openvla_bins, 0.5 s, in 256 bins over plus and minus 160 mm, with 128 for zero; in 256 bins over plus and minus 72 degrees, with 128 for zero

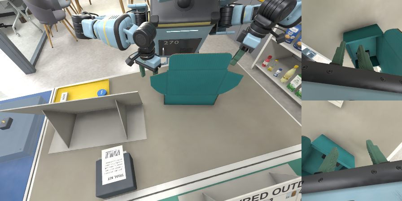R -7 -111 691, 7 62 78, -77 -47 44, 66. L 363 -175 623, -19 59 78, -52 61 -59, 29. Base. Camera 587, -7 -62 -78

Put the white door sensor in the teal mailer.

36 140 135 132 163 172 134 128 128 128 128 128 128 66 128 128 128
